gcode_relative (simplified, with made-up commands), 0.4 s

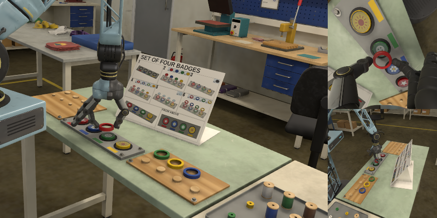R 602 9 54, 0 0 -100, -60 80 0, 52, tips 0 -39 176, 30 118 163, 0 37 178, -30 114 166. Camera -482 -787 615, 83 43 -34, 49 -87 9

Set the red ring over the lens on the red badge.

G91 G1 X22.3 Y95.1 Z-0.4 A0.0 B0.0 C0.0 S37.1
